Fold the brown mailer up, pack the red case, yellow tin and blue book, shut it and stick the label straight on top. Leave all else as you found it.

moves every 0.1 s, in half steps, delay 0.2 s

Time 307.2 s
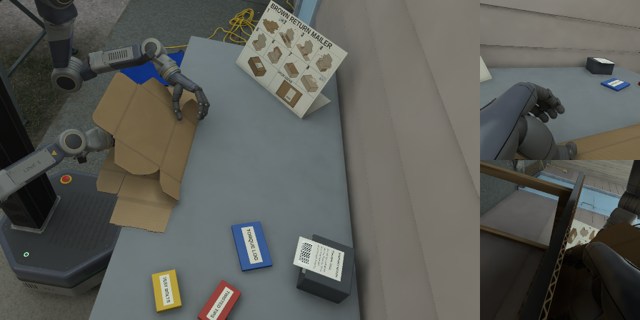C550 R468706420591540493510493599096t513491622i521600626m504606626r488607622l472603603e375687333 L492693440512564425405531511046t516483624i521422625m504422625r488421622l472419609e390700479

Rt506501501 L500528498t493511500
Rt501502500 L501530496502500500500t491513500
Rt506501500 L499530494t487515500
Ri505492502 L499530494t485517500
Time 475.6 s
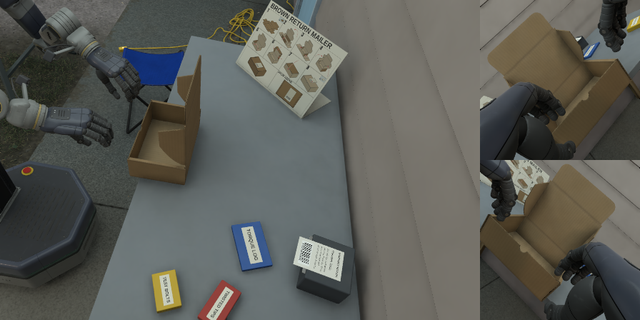C550 R437680399540591509589459519041t515519624i521574625m504575625r487575622l473577610e350680332 L443682441537591484419541542040t515480624i521426626m504425625r488425622l472423609e369694511

R513576504 L511568496500498500500e460502505
R512566500 L510560500e483494525
R518542499 L516540501e495498507
R525516496 L525514498e504506476
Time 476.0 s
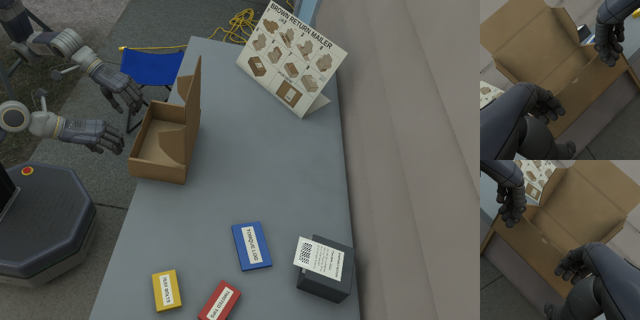C550 R440696404540591509589459519041t515519624i521574625m504575625r487575622l473577610e348685338 L445697441537591484416541537040t515481624i521426626m504425625r488425622l472423609e353698504

R533502496 L531502495e516508466
R540498495 L537502496e536502492
R552498493 L551502497
R564498493 L566498496
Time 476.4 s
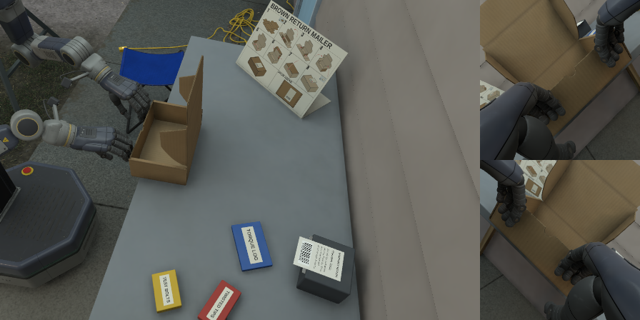C550 R447700403540591509589460519041t515519624i521574625m504575625r487575622l473577610e349686338 L451700440537592484416540537040t515481624i521426626m504425625r488425622l472423609e354698502

R566498494 L568496494
R558500494 L560496494
R545498496 L545496496
R533496496 L533498498
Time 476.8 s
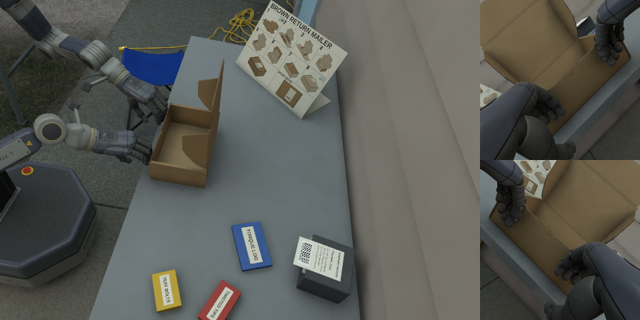C550 R461700401539592509590460519041t515519624i521574625m504575625r487574622l473577610e360683338 L465700439536592484416540537040t515481624i521426626m504425625r488425622l472423609e371694508

R531496497e529482497 L531498497
R537498496e533480498 L539498497
R552500493e542476503 L552500495
R564500493e550472507 L566500494
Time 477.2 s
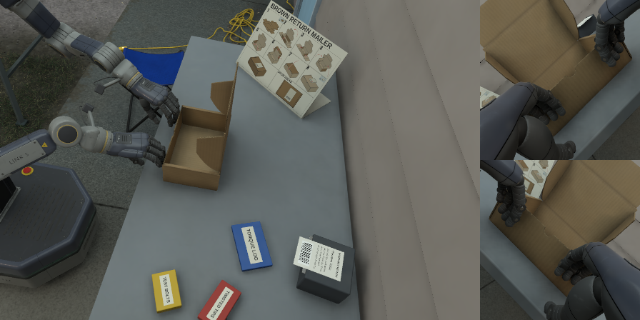C550 R469700401540591509589460519041t515519624i521574625m504575625r487574622l473577610e368679338 L473700438537592484416540537040t515481624i521426626m504425625r488425622l472423609e380690510

R566498494e551470509 L566500494500502500500
R558498494e545472510 L558498494
R537498496e529482507 L537496496498500498500
R513496498500502498500e513494504
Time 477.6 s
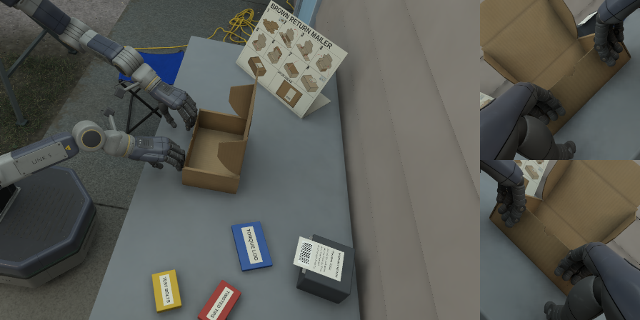C550 R483700399539592509590460519041t515519624i521574625m504575625r487575622l473577610e378673339 L487701436536592484416540538040t515481624i521426626m504425625r488425622l472423609e392683510

Re504500503
hold
hold
hold
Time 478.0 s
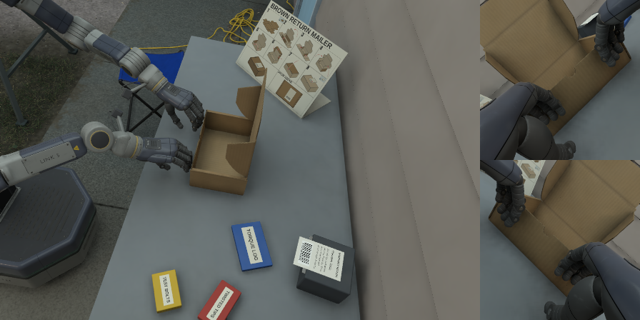C550 R486700399540591508589459518041t515519624i521574625m504575625r487575622l473577610e381671340 L491700436537591483417541538040t515481624i521426626m504425625r488425622l472423609e395681509

hold
R496498501 L496498499
hold
hold
hold
